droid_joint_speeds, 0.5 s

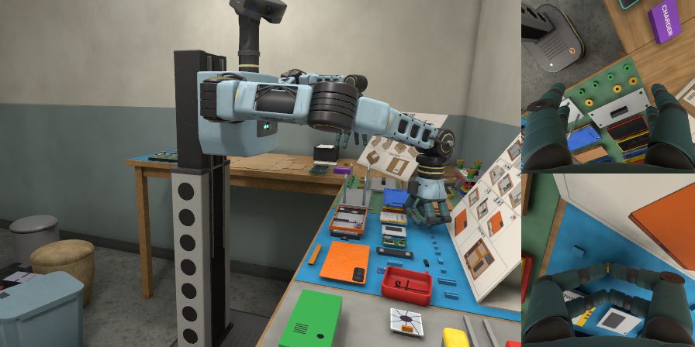R joints 89 15 -107 63 98 -74 108, 561 -79 3, 0 0 -100, 49 -87 0, 1, tips 19 -9 109, 19 9 109, -19 6 108, -19 -7 108. L joints 33 107 -26 130 106 -87 -89, 331 370 154, 0 0 -100, 50 87 0, 112, tips 19 66 131, 19 -66 131, -19 -66 131, -19 66 131. Torso joints 627. Base. Camera 448 -1014 321, -32 92 -21, 94 33 1

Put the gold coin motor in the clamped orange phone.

[0.12, 0.15, -0.04, 0.38, -0.06, 0.01, 0.00, 1.00, 0.000, 0.000, 0.000, 0.000, 0.000, 0.000, 0.000, 0.000, 0.000, 0.000, 0.000, 0.000, 0.00, 0.01, -0.02, 0.01, 0.00, 0.02, 0.00, 0.00, 0.000, 0.000, 0.000, 0.000, 0.000, 0.000, 0.000, 0.000, 0.000, 0.000, 0.000, 0.000, 0.003, 0.000, 0.000, 0.000]
